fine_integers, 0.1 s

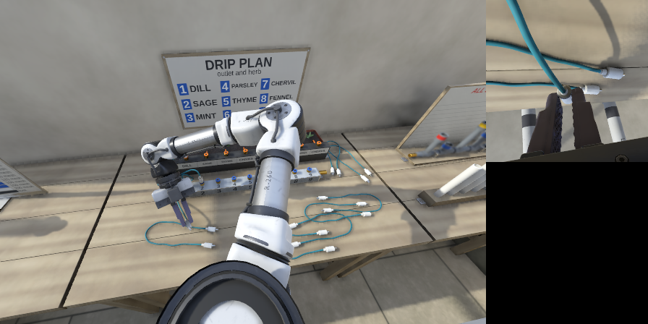R 524 121 52, -62 -24 -75, 36 -93 0, 12. Base. Head -9 46. Camera 249 -12 575, 68 -11 -72, -15 -99 0
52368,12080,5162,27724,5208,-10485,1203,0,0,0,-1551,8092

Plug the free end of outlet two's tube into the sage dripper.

55001,11187,9683,29251,4637,-7664,29,-4,-20,-2,-1549,8092
